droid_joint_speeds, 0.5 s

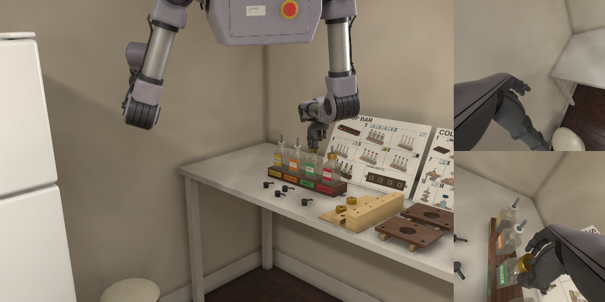R joints -6 6 88 -1 -46 11, 439 -327 169, -1 -1 -100, 99 -14 -1, 45, tips 15 17 124, 23 77 126, 5 77 125, -11 40 66, -27 38 59. L joints -5 21 128 15 -84 13, 430 331 396, 0 0 -100, -100 0 0, 96, tips 15 12 123, 26 -105 124, 5 -106 125, -16 -106 122, -40 -102 103. Torso joints 732. Base. Camera -1242 318 703, 94 -16 -29, -18 -98 -4

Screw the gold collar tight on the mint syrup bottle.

[0.35, 0.43, -0.28, 1.69, -0.75, -2.46, 0.54, 0.000, 0.000, 0.000, 0.000, 0.000, 0.000, 0.000, 0.000, 0.000, 0.000, 0.000, 0.000, 0.000, 0.000, 0.000, 0.00, 0.01, 0.00, 0.00, 0.00, 0.00, 0.00, 0.000, 0.000, 0.000, 0.000, 0.000, 0.000, 0.000, 0.000, 0.000, 0.000, 0.000, 0.000, 0.000, 0.000, 0.000, 0.000, 0.000, 0.000, 0.000]
